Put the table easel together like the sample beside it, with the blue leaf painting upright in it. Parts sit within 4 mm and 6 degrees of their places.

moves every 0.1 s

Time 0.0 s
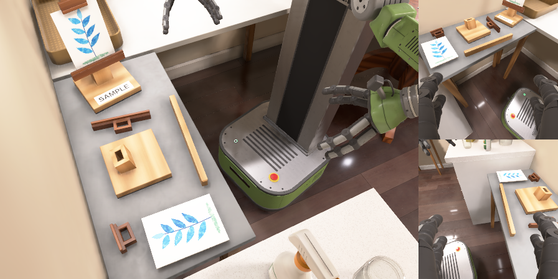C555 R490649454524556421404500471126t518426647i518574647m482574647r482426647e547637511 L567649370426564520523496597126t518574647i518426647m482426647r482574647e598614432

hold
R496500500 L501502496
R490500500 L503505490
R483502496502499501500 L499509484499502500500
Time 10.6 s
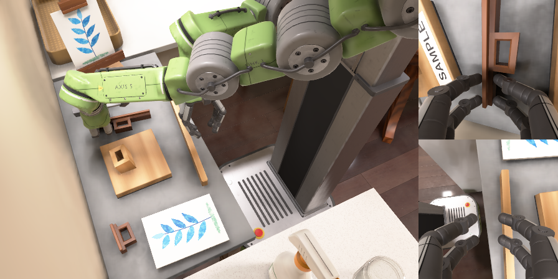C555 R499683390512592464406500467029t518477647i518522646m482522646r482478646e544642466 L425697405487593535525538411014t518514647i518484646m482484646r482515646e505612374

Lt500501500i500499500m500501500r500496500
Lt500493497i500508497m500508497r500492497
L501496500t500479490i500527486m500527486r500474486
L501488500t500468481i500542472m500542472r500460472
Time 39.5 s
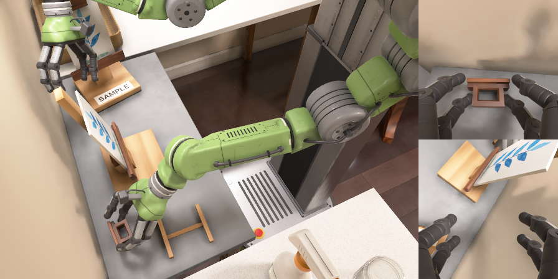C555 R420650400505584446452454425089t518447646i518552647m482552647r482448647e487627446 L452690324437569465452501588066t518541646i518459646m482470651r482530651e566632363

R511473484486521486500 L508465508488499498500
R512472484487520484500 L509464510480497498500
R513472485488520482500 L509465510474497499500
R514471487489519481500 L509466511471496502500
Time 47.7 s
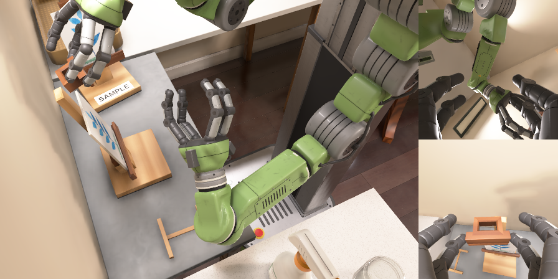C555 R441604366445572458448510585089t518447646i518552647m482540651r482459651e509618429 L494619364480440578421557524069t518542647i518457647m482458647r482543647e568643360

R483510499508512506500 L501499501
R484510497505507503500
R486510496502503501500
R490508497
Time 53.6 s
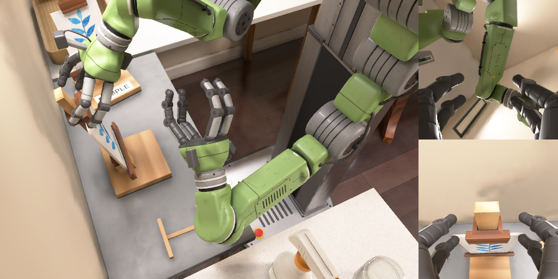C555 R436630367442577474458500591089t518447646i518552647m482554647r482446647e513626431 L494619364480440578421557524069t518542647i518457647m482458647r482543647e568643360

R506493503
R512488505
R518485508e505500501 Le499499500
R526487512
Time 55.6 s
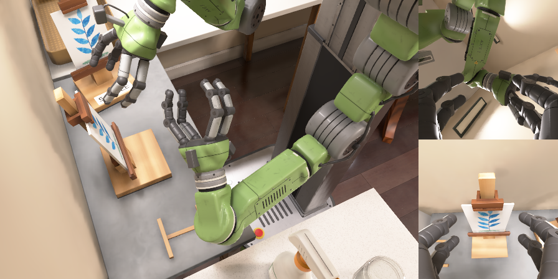C555 R453623375442577474458500591089t518447646i518552647m482554647r482446647e521627438 L494619364480440578421557524069t518542647i518457647m482458647r482543647e568643360

hold
hold
hold
hold
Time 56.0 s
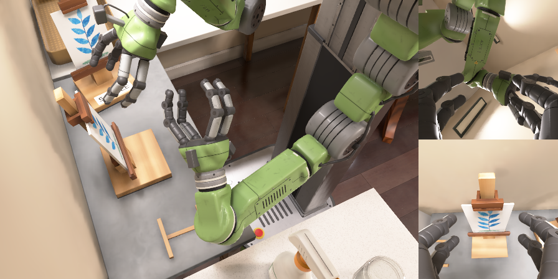C555 R453623375442577474458500591089t518447646i518552647m482554647r482446647e521627438 L494619364480440578421557524069t518542647i518457647m482458647r482543647e568643360

done
